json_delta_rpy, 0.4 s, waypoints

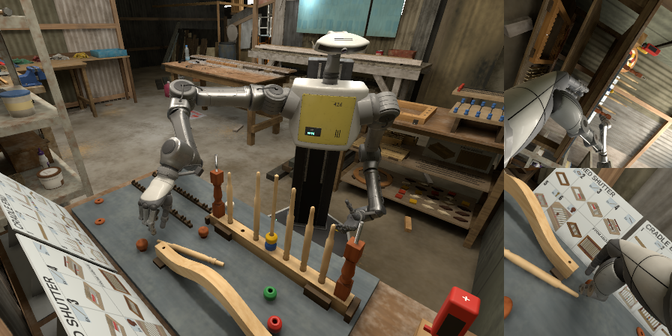R 727 -479 843, 19 -4 -98, 96 -18 19, 11, tips 15 31 134, 16 70 135, 7 47 80, -11 44 71. L 260 138 635, 32 -56 77, -84 22 50, 104, tips 9 10 133, 25 -112 135, 6 -113 135, -11 -113 131. Base. Camera 1275 -97 1395, -86 -16 -49, -20 98 2

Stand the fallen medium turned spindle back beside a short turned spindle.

{"right": {"position": {"x": -3.9, "y": -1.6, "z": -14.2}, "rotation": {"roll": 0.6, "pitch": 0.1, "yaw": 0.0}, "grip": 0.11, "thumb": {"thumb_x": -0.3, "thumb_y": -0.4, "thumb_z": 0.2}, "index": {"index_x": -0.2, "index_y": -0.1, "index_z": 0.0}, "middle": {"middle_x": -0.1, "middle_y": 0.1, "middle_z": 0.2}, "ring": {"ring_x": 0.0, "ring_y": 0.1, "ring_z": 0.2}}, "left": {"position": {"x": 0.0, "y": 0.3, "z": -0.1}, "rotation": {"roll": -0.1, "pitch": 0.1, "yaw": 0.0}}, "base": {"forward": 0.3, "left": 0.0, "turn_left": 0.0}}
